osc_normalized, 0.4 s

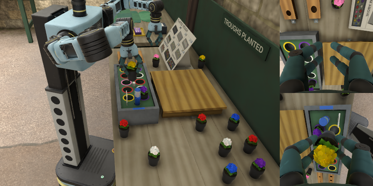R 321 -41 283, 14 5 -99, -91 -39 -14, 35, tips 19 -25 131, 19 26 131, -19 27 131, -19 -26 131. L 333 379 250, 0 0 -100, 93 37 0, 16, tips 18 16 131, 19 -16 131, -19 -16 131, -19 16 131. Base. Camera 620 -992 862, -21 78 -59, 96 28 2

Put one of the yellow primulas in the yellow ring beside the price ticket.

[-0.051, 0.026, -0.522, 0.000, 0.000, 0.000, 0.65, 0.000, 0.000, 0.000, 0.000, 0.000, 0.000, 0.000, 0.000, 0.000, 0.000, 0.000, 0.000, 0.003, 0.000, -0.001, 0.000, 0.000, 0.000, 0.71, 0.000, 0.000, 0.000, 0.000, 0.000, 0.000, 0.000, 0.000, 0.000, 0.000, 0.000, 0.000, 0.000, 0.000, 0.000]
